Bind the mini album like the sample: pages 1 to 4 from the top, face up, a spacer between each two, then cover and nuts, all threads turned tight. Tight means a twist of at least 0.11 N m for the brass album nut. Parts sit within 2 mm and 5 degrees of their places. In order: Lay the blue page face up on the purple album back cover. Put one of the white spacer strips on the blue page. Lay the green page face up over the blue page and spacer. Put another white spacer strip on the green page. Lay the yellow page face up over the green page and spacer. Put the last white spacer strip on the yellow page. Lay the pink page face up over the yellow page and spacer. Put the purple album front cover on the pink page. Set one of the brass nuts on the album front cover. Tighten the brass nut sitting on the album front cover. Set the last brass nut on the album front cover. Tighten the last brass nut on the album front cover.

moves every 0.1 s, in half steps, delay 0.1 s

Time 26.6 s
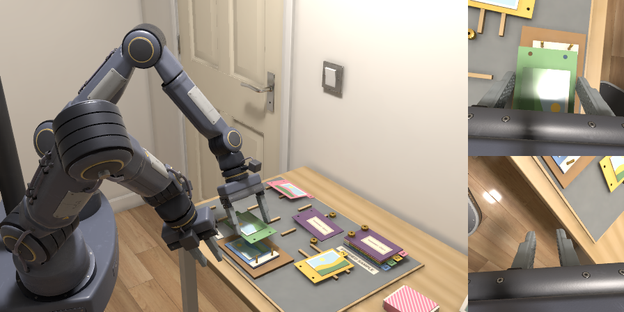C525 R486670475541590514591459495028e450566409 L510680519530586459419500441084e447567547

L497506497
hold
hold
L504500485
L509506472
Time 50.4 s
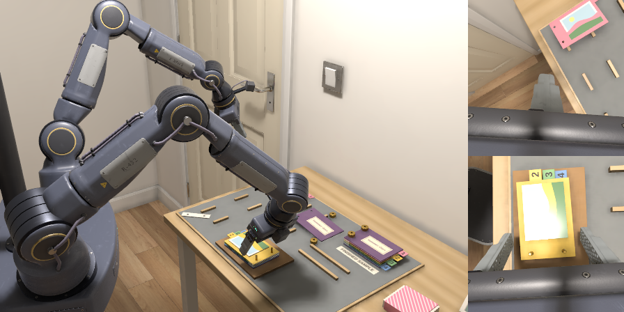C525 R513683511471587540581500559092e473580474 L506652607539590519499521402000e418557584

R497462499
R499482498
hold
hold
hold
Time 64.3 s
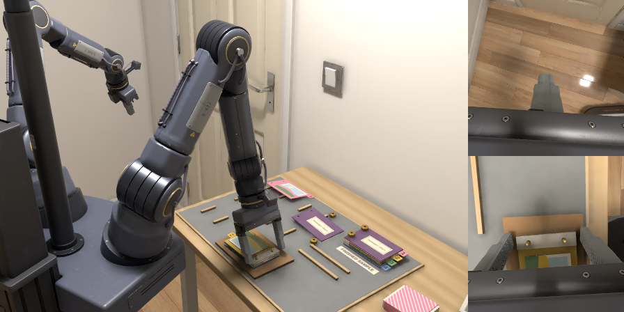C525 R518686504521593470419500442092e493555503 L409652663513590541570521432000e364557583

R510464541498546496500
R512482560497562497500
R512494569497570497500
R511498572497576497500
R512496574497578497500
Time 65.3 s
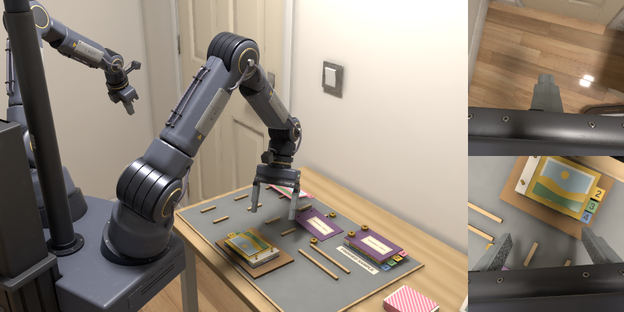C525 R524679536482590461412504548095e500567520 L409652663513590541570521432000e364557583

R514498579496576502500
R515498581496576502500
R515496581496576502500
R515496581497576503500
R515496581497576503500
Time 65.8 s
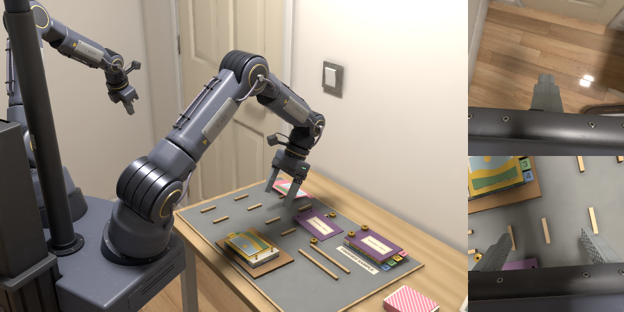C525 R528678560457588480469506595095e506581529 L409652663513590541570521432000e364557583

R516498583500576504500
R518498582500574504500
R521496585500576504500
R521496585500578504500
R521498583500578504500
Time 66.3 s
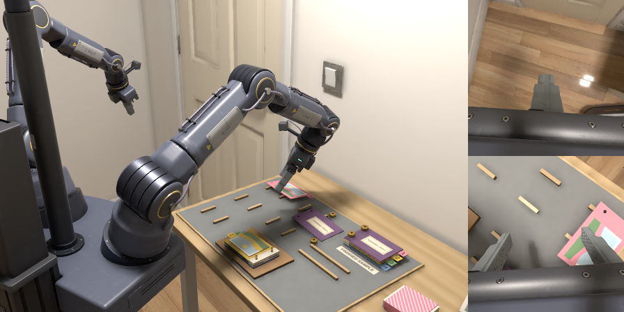C525 R533678580450586508529508595095e510588531 L409652663513590541570521432000e364557583

R521500579502574504500
R518508573503568503500e490506516
R513520562503558501500
R503532545501534502500
R496534528500514500500
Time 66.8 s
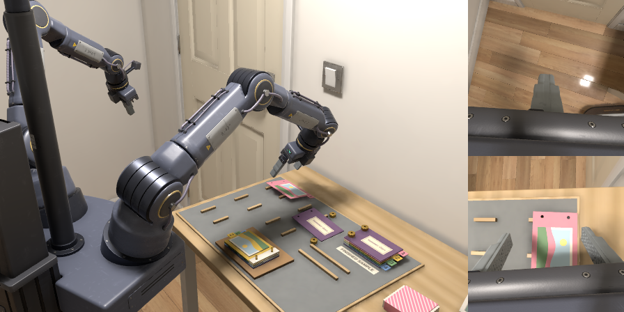C525 R538680600461584538579510560095e508590534 L408652663513590541570521432000e364557583

R496522511
hold
R499498498
hold
R500498496
R507492486501500497500
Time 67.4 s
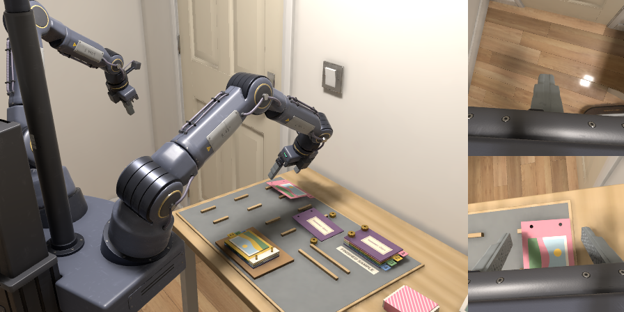C525 R537684604464584540583510555095e508593537 L408652663513590541570521432000e364557583

R515484471503500497500
R523484459504498494500
R527492454505498491500
R515508471
R502520490501500497500
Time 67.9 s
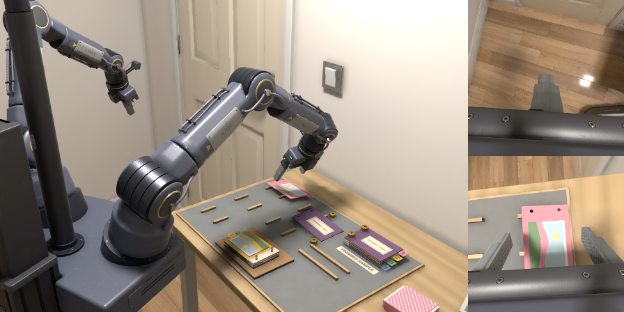C525 R542682597467585542583505556095e510589532 L408652663513590541570521432000e364557583

R496516500
R497504499
hold
hold
R488506512503500497500
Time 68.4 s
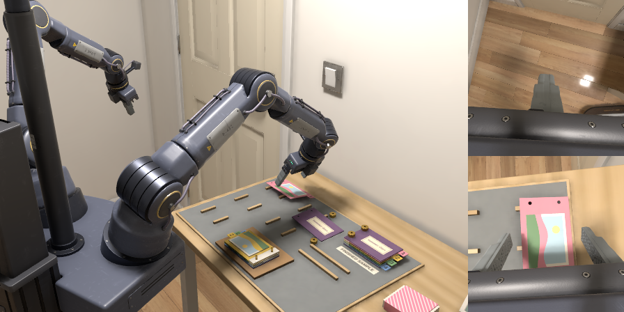C525 R542685595468585542583504556095e510589532 L408652663513590541570521432000e364557583

R479514525505500496500
R478520523
R486524513501500497500
R494524505
R496524502502500499500
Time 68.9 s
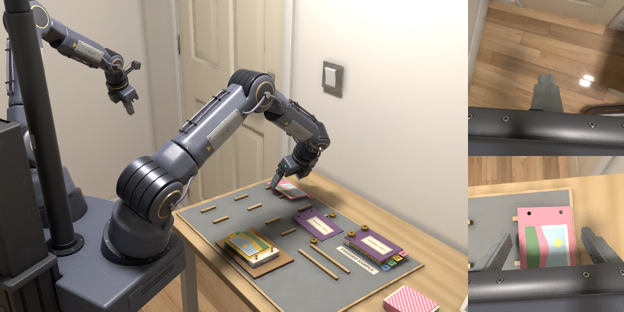C525 R539691600470585544583500556095e509592534 L408652663513590541570521432000e364557583

R499524498
R499522498
R499512498
hold
R499502498500500500484
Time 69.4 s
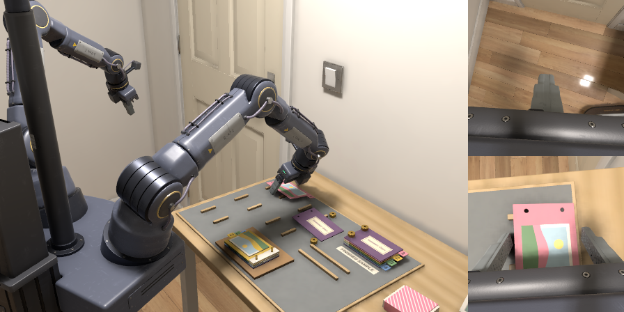C525 R538695600470585544583500556095e511594535 L408652663513590541570521432000e364557583

hold
hold
hold
hold
hold
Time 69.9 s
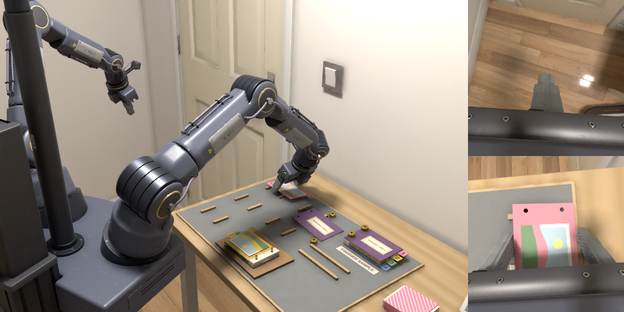C525 R538695600469584544583501556083e511595535 L408652663513590541570521432000e364557583

hold
R499500498501500497494
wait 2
R499478498
R498452496
R495430489500494500500
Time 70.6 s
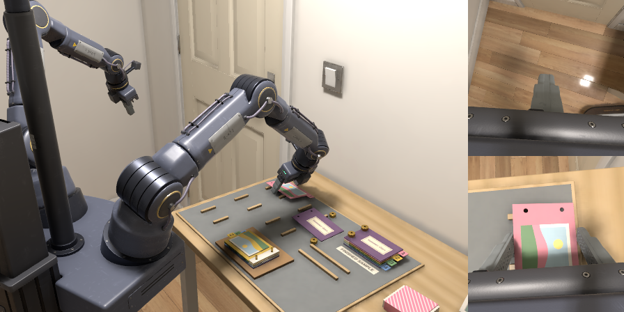C525 R539694600470585544583500556083e510594535 L409652663513590541570521432000e364557583

R488430479500482500500
R480450461502458499500
R472474445504436498500
R469494433504426498500
R467498429504424498500
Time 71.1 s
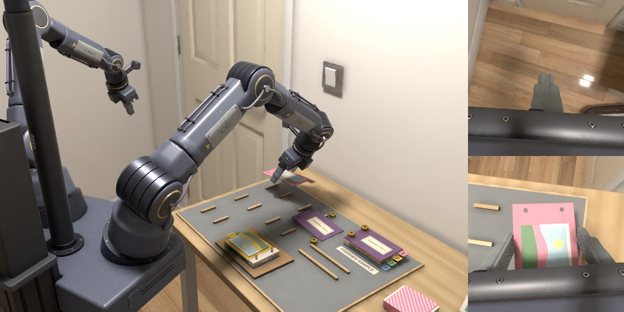C525 R535680593460584536564498577083e509585530 L408652663513590541570521432000e364557583

R467498427504422498500
R468498427502424499500e498502505
R470498426502422499500e493498508
R471498427504424500500
R471498427503424501500
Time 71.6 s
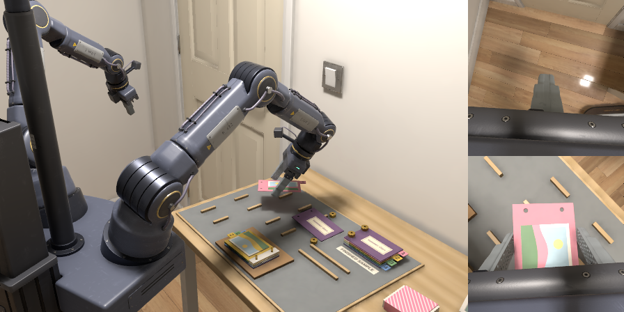C525 R527680574447585504499495600083e510585529 L409652663513590541570521432000e364557583

R473498427503424501500
R475500426503422503500
R475500428503422503500
R478498429503424503500
R478498429502424504500
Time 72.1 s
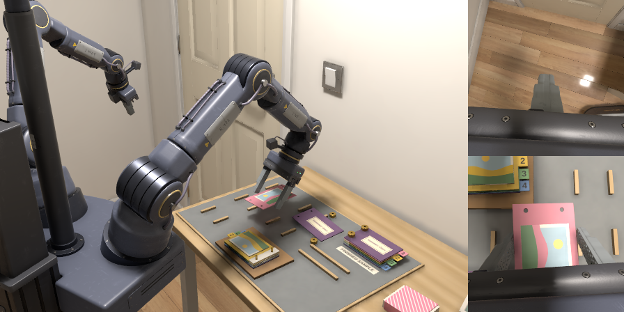C525 R520680555454584471435491576083e506580528 L408652663513590541570521432000e364557583

R478498429502422504500
R479498430502422504500
R482498431502424504500
R482498433500424504500
R481498436499424503500
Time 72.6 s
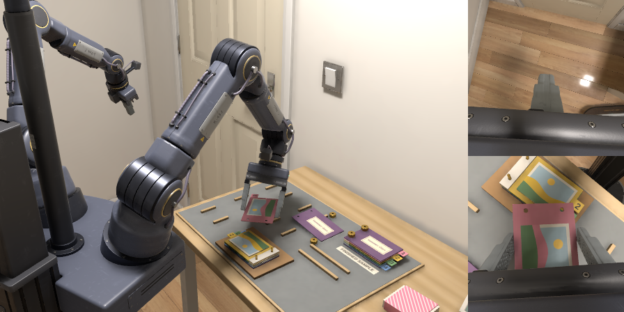C525 R515680537480584449402487516083e500570524 L408652663513590541570521432000e364557583

R481498436499424503500
R485500443500424504500
R489504452497428503500
R489514461499450503500
R489520472500478500500
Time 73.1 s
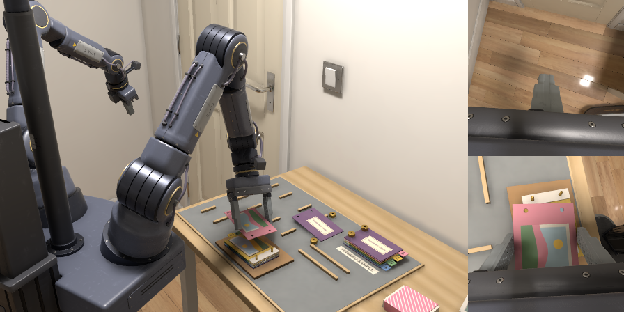C525 R510681521517583447418483446083e492561519 L408652663513590541570521432000e364557583

R494514483500494500500
hold
R499500498
hold
R501500497
R504502485
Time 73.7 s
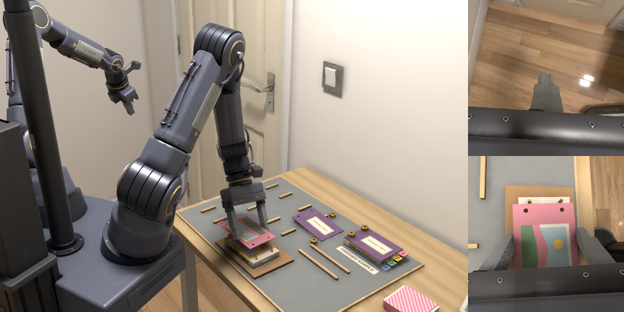C525 R509683518520583448421483442083e492562520 L408652663513590541570521432000e364557583

R510506473502500499500
R509512472506500495500
R506516480511500491500
R502518490515500489500
R500516496515500489500
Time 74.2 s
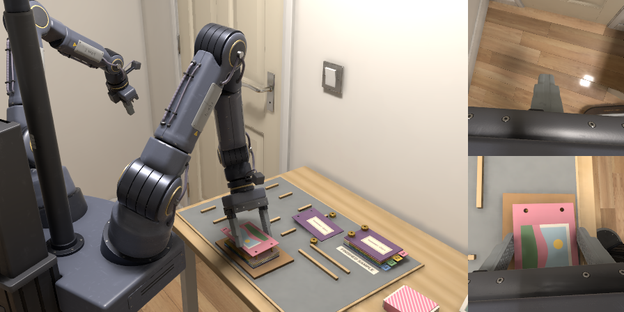C525 R511686513523585452420488441083e492562519 L408652663513590541570521432000e364557583

R499508498510500493500
hold
R500500500502500499500
R501500497
hold
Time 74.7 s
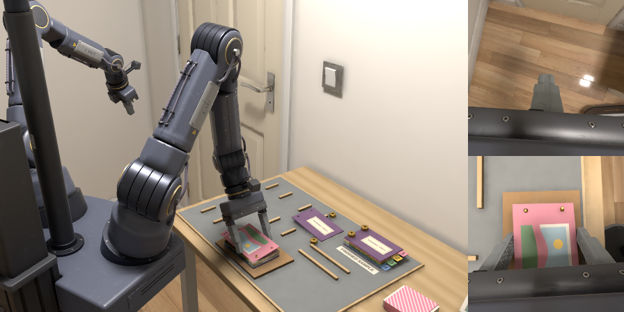C525 R511688513527587458420496441083e490561520 L408652663513590541570521432000e364557583

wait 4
R500500500500500500510
R500500500500500500508
hold
R499498498
hold
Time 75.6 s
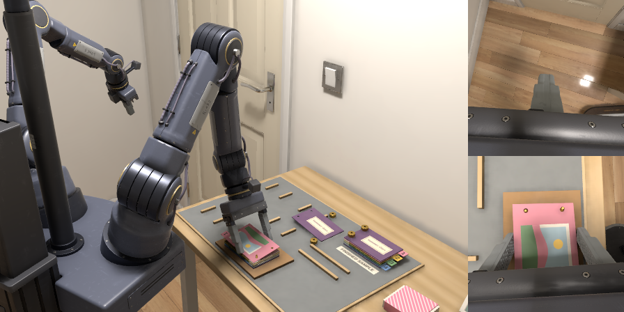C525 R511688513527587458420496441092e490561520 L408652663513590541570521432000e364557583

hold
hold
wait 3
R499476498
R502454499500502500503
R508452503503520501500
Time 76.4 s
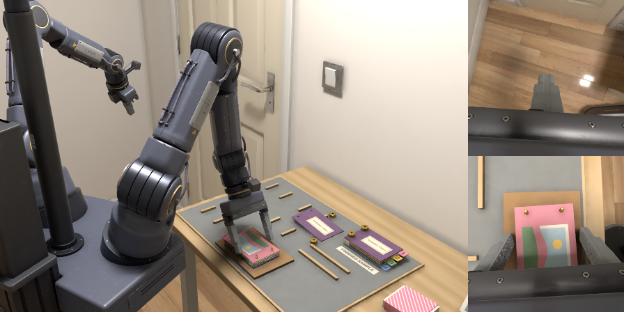C525 R512685513527587458420496441091e489558515 L409652663513590541570521432000e364557583

R517468508505542502500
R526484514508560503500
R530494517510570502500
R531498519510574502500
R532498521509576500500
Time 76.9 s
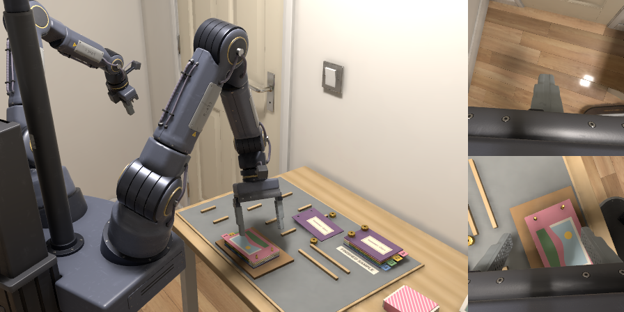C525 R517679517505590456402497483094e495559509 L409652663513590541570521432000e364557583

R532498523510576498500
R532500523509574496500
R535500523509572496500
R535500523509574496500
R536500525508574494500
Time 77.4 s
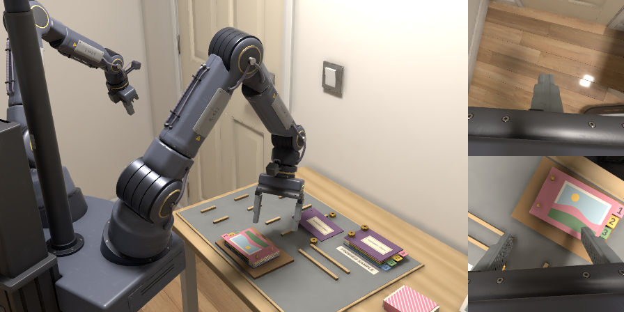C525 R525679522482593467410498543094e501562509 L408652663513590541570521432000e364557583

R538498524507574492500
R538498524507574490500
R538498524505574491500
R540498525504574489500
R540498525502572490500
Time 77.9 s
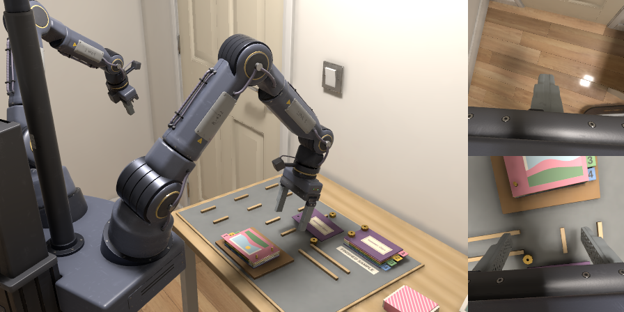C525 R535679529473596489457499590094e505566508 L409652663513590541570521432000e364557583

R542498525502574490500
R541500523499574489500
R543498522498576490500e495508522
R541498523498574490500
R540500521496574491500
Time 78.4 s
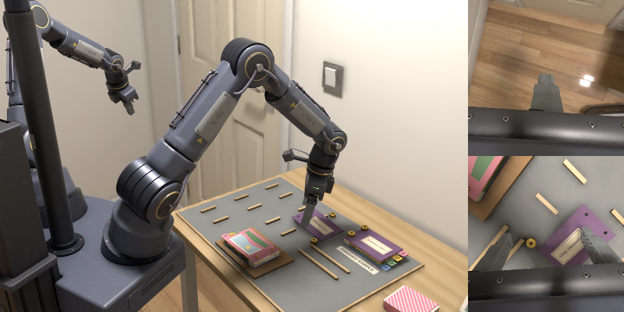C525 R547679536480598505523500597094e506567511 L409652663513590541570521432000e364557583

R539500517494574492500
R534502515494574492500
R528508513494568492500
R523518511496544495500
R518526511
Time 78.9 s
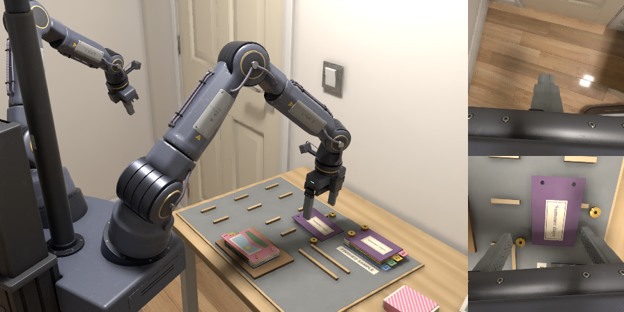C525 R557680541494599509581500558094e504571520 L409652663513590541570521432000e364557583

R510520507500504500500
R503506501
hold
hold
R496518502
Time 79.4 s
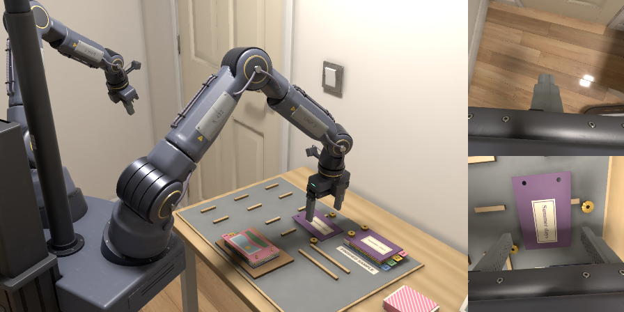C525 R559684543494599509583500555094e506574521 L409652663513590541570521432000e364557583

R495538504
R495542503
R496534502
R496528500
R497524499
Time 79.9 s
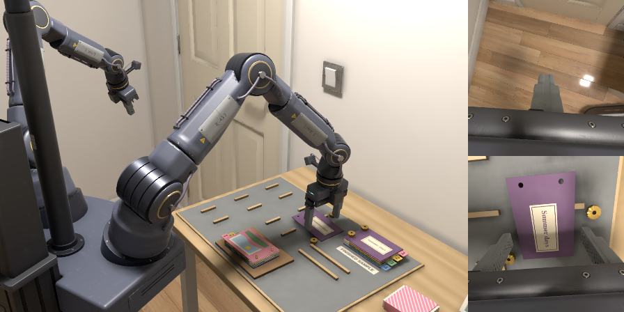C525 R559691543494599509583500556094e508578523 L409652663513590541570521432000e364557583

R499514498
hold
hold
R499498498499498498481
hold
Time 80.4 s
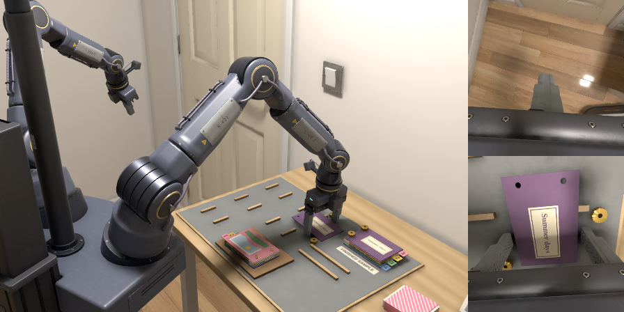C525 R559695543494599509583500556094e509580524 L409652663513590541570521432000e364557583

R497498499500500500500
hold
hold
hold
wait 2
R499474498
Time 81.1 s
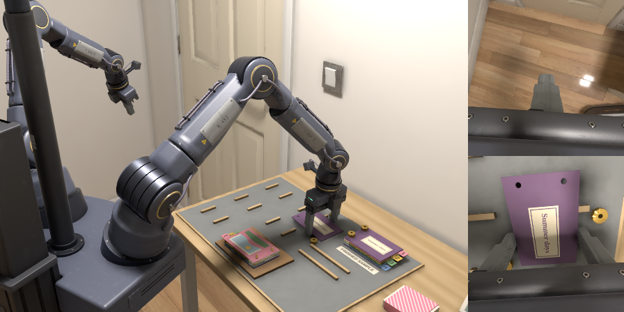C525 R558695543494599508583500556084e509580524 L409652663513590541570521432000e364557583

R499450498
R491436495500492500500
R482438490500480500500
R476456487499458498500
R473476484499436498500
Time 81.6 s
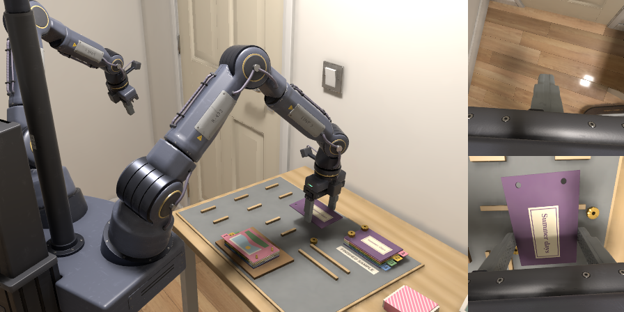C525 R556682542494600508573499568084e504571519 L408652663513590541570521432000e364557583

R467492482497426499500
R464496479497424499500
R462496480499424498500
R461496478499422498500
R463496477499424498500
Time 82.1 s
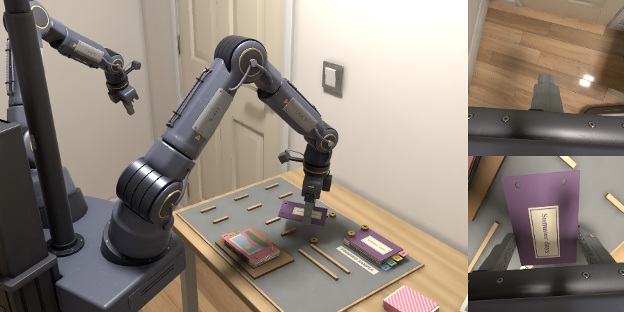C525 R547680537492600501513500599084e502565512 L409652663513590541570521432000e364557583

R464498479501426497500
R464498479501426497500
R464498479501424497500
R464496479501424497500
R462496480502424499500
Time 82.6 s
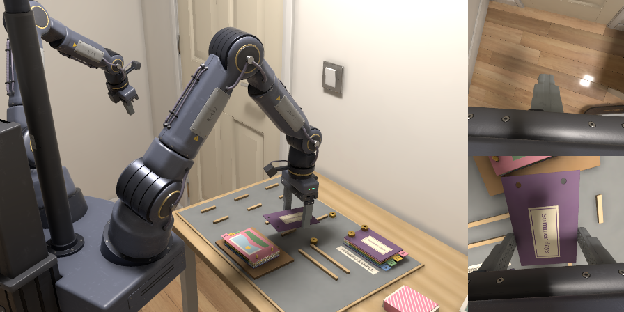C525 R537680532496600497446500584084e500560504 L409652663513590541570521432000e364557583

R463496482502424499500
R464498479502422499500
R464498479501422497500
R464498479502424499500
R463496482502426499500
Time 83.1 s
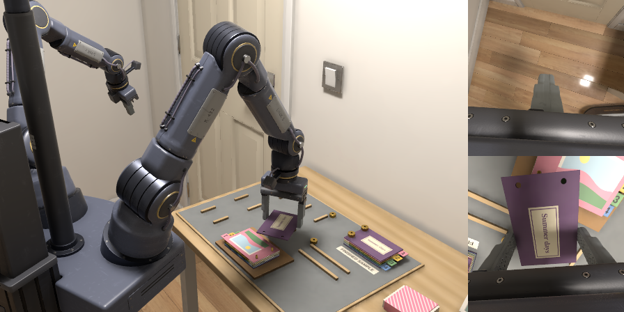C525 R529680528499600497407500537084e498557498 L409652663513590541570521432000e364557583

R463498482503424501500
R466498483503426501500
R468500484503424501500
R471502485503424501500
R474504486503428501500
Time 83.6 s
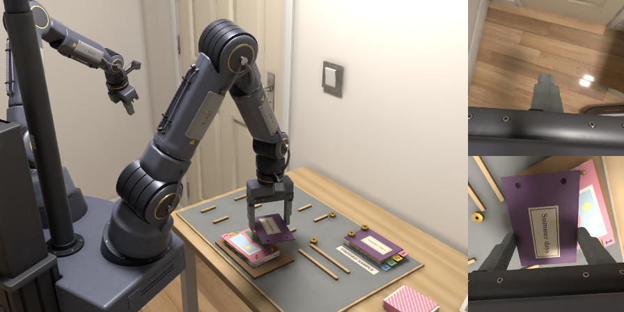C525 R519680523500600499408500462084e497555489 L408652663513590541570521432000e364557583

R474512488503452501500
R477518489502478499500
R485514491500492500500
hold
hold
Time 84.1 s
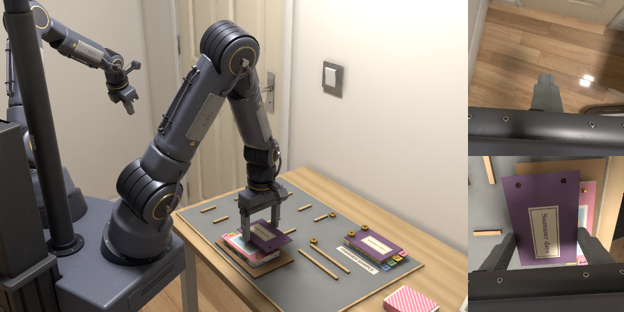C525 R515683521500600500419500441084e497555488 L409652663513590541570521432000e364557583

hold
R478502495
R459506492
R457512493
R467516495
R482520495
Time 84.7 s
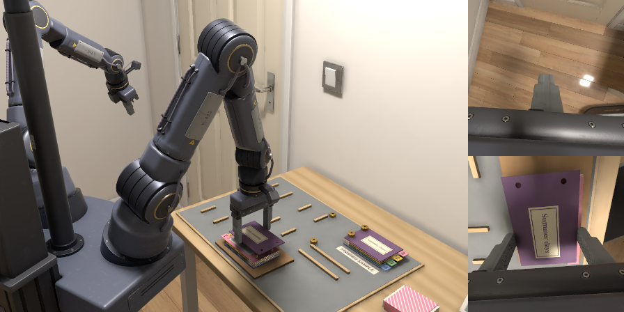C525 R509684520500600500419500441084e496555490 L408652663513590541570521432000e364557583

R492520497
R497516499
hold
R499502498
R501500497
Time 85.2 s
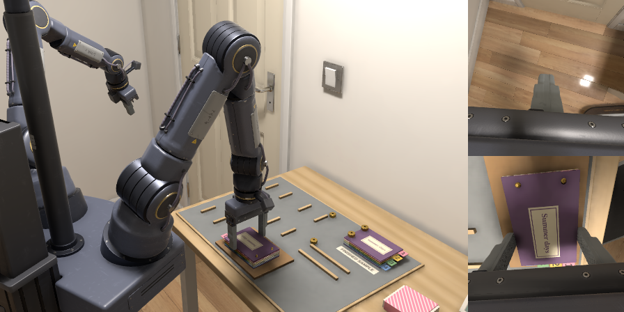C525 R507689520500600500419500441084e498557494 L409652663513590541570521432000e364557583

hold
hold
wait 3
R499500498502500499510
R499500498502500499508
hold
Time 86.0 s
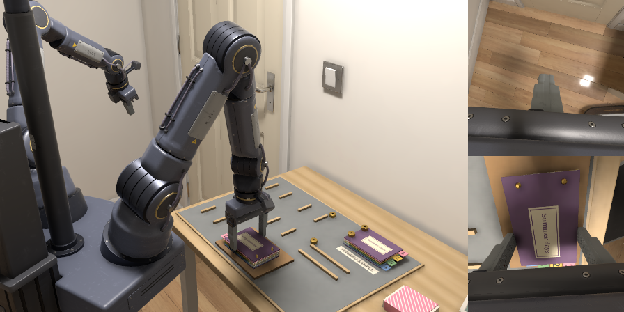C525 R507689520500600501419500441085e498557494 L408652663513590541570521432000e364557583

hold
R497498499
hold
hold
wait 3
R499478498 L506500489500504500500
